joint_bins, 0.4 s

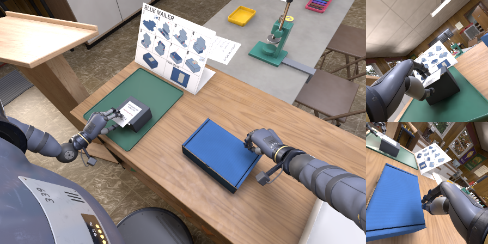R joints 91 21 -146 77 53 23 39, 569 -57 138, 9 26 -96, 33 90 28, 0, tips 16 42 125, 24 53 126, 6 51 126, -10 40 66, -21 39 60. L joints -35 60 -39 98 -95 -71 149, 304 403 85, 76 12 -64, -63 -11 -77, 35, tips 15 -22 125, 24 -72 125, 6 -72 125, -10 -40 66, -21 -39 59. Torso joints 851. Base. Camera 213 -135 794, 34 41 -85, 73 -68 -4

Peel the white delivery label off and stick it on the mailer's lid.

128 128 128 128 128 128 128 1 128 134 125 128 128 127 128 125 126 129 128 125 129 129 124 128 128 128 128 128 128 128 44 128 125 128 128 132 128 128 132 128 128 128 128 128 128 128 128 128 128 128
